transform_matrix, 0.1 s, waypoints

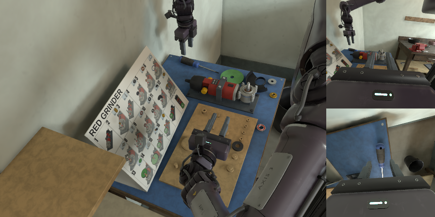R 590 -340 93, 0 0 -100, -13 -99 0, 52. L 302 81 203, 0 -100 0, -100 0 0, 30. Base. Camera 152 613 898, 36 -55 -75, -90 -43 -12
right matrix: 0.991 -0.132 0.003 0.590 -0.132 -0.991 -0.005 -0.340 0.004 0.004 -1.000 0.093; gripper: 0.052
left matrix: 0.000 -1.000 -0.002 0.302 0.001 0.002 -1.000 0.081 1.000 0.000 0.001 0.203; gripper: 0.030
base: 0.000 0.000 0.000

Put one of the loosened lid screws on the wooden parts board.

right matrix: 0.992 -0.127 0.009 0.590 -0.127 -0.992 -0.006 -0.340 0.010 0.005 -1.000 0.134
left matrix: -0.001 -1.000 -0.004 0.302 -0.002 0.004 -1.000 0.081 1.000 -0.001 -0.002 0.203
base: 0.001 0.000 0.000
